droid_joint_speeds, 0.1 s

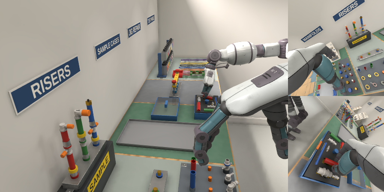R joints 133 108 -113 108 113 -66 -84, 456 -614 82, 19 -14 -97, 29 95 -7, 4, tips 22 41 153, 24 75 155, 9 55 84. L joints 89 70 -20 119 78 -106 35, 584 418 445, 0 0 -100, -100 0 0, 119, tips 22 14 152, 30 -130 154, 6 -130 154. Torso joints 458. Base. Camera 723 761 714, 9 -91 -41, -100 -7 -6

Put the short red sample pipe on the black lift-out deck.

[-0.02, -0.01, -0.03, -0.01, 0.00, 0.05, -0.02, 1.00, 0.000, 0.000, 0.000, 0.000, 0.000, 0.000, 0.000, 0.000, 0.000, 0.00, 0.00, 0.00, 0.00, 0.00, 0.00, 0.00, 0.00, 0.000, 0.000, 0.000, 0.000, 0.000, 0.000, 0.000, 0.000, 0.000, 0.000, 0.000, 0.000, 0.00]
